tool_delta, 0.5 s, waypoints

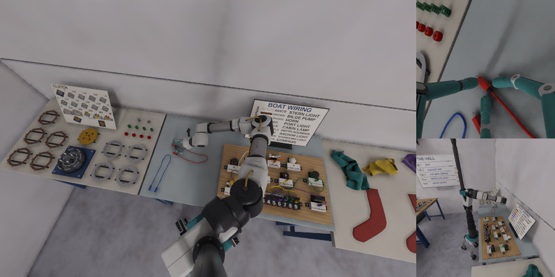R -238 1097 517, -67 71 22, 68 70 -22, 23, tips 0 -19 200, 16 9 200, -15 9 199. Base. Camera 1105, 0 89 46, 100 0 0

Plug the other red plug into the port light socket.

R500504507501500500488t500506500i486493497m513493497 B500500500
